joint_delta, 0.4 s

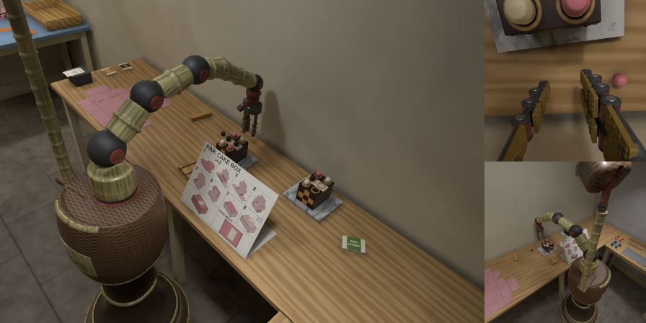R joints 9 54 19 50 0 58 5, 804 -124 115, -1 0 -100, 24 97 -1, 40. Torso joints 312. Base. Camera -548 -864 1222, 66 38 -65, 54 -84 7

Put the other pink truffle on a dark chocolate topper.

R436540491469503498563503 B500500500
